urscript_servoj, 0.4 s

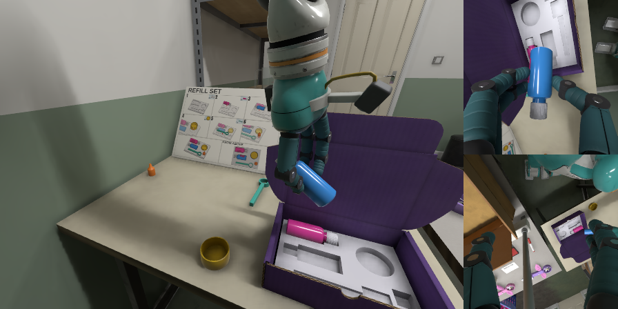R joints 21 141 26 124 -21 79 134, 230 -191 470, 2 19 -98, -1 98 19, 126, tips 0 -75 146, 12 74 147, -12 74 147. L joints 109 66 -109 126 -103 54 -90, 421 167 182, 26 -7 -96, -96 -9 -26, 28, tips 0 23 145, 12 -22 146, -12 -23 146. Torso joints 483. Base. Head 46 24. Camera 173 66 323, 64 66 -40, 72 -70 0
servoj([0.3702, 2.4628, 0.4460, 2.1588, -0.3583, 1.3803, 2.3403]) # right
rq_move(0) # right
set_thumb([0.000, -0.075, 0.146]) # right
set_index([0.012, 0.074, 0.147]) # right
set_middle([-0.012, 0.074, 0.147]) # right
servoj([1.9077, 1.1606, -1.8988, 2.1918, -1.7897, 0.9446, -1.5750]) # left
rq_move(199) # left
set_thumb([0.000, 0.023, 0.145]) # left
set_index([0.012, -0.022, 0.146]) # left
set_middle([-0.012, -0.023, 0.146]) # left
set_torso([0.483])
set_base([0.000, 0.000, 0.0000])
set_head([0.8011, 0.4152])

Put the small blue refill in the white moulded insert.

servoj([0.3668, 2.4636, 0.4461, 2.1588, -0.3582, 1.3789, 2.3390]) # right
servoj([1.6677, 1.1575, -1.8561, 2.1129, -1.9785, 0.6667, -1.3799]) # left
rq_move(228) # left
set_thumb([0.000, 0.013, 0.142]) # left
set_index([0.012, -0.013, 0.144]) # left
set_middle([-0.012, -0.015, 0.144]) # left
